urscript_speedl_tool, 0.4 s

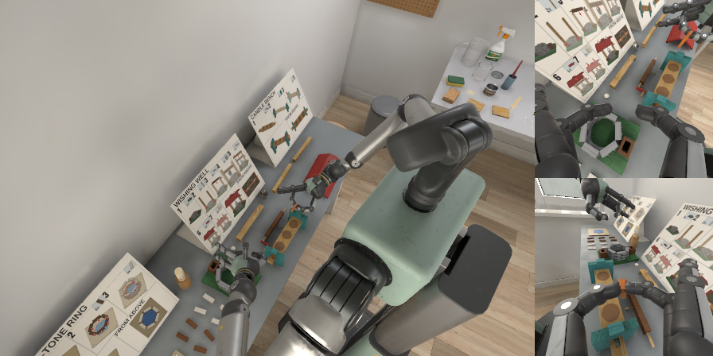R 120 1122 683, -75 26 -60, -65 -17 74, 2, tips 0 -12 128, 23 86 142, 0 8 130, -23 89 140. L -56 1093 477, 0 62 79, 99 8 -6, 30, tips 0 24 129, 23 -102 129, 0 -23 131, -23 -102 130. Base. Camera 1295, 1 81 59, 100 -1 0

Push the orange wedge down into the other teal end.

speedl(in_tool([-0.090, -0.017, -0.123, 0.28, 0.15, -0.72]), a=5) # right
rq_move(255) # right
set_thumb([0.000, 0.000, 0.000]) # right
set_index([0.000, 0.000, 0.000]) # right
set_middle([0.000, 0.000, 0.000]) # right
set_ring([0.000, 0.000, 0.000]) # right
speedl(in_tool([-0.034, -0.067, -0.064, -0.33, -0.32, 0.03]), a=5) # left
rq_move(194) # left
set_thumb([0.000, 0.000, 0.000]) # left
set_index([0.000, 0.000, 0.000]) # left
set_middle([0.000, 0.000, 0.000]) # left
set_ring([0.000, 0.000, 0.000]) # left
set_base([0.000, 0.000, 0.000])
